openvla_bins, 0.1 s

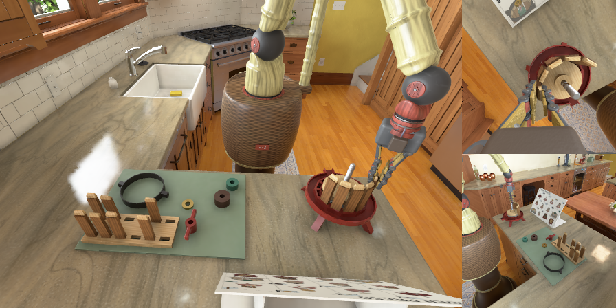R 422 71 678, 0 79 61, -84 -33 43, 10. Base. Camera 653, 1 -79 -62

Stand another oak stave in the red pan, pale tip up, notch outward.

128 130 129 128 128 128 0 128 128 128
